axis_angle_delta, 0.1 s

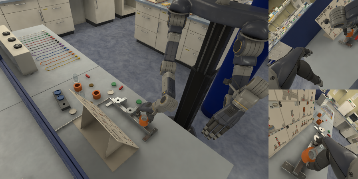R 521 -30 107, 0 0 -100, 10 -99 0, 54, tips 15 11 125, 24 80 125, 7 81 125, -10 42 56, -22 41 52. L 443 300 292, 0 0 -100, -96 28 0, 96, tips 15 12 123, 21 -106 124, 4 -106 125, -13 -107 122, -28 -104 102. Base. Camera 1007 328 895, -54 -50 -68, -71 70 4

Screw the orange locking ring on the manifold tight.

right position: 0.0 0.0 0.0; rotation: 0.52 0.17 0.84 0.1; gripper: 6.0; thumb: -0.1 -0.3 0.0; index: 0.0 0.3 0.0; middle: 0.0 0.3 0.0; ring: 0.0 0.0 0.0; little: 0.1 -0.1 0.1
left rotation: 0.96 0.28 0.02 0.1
base: 0.0 0.0 0.0
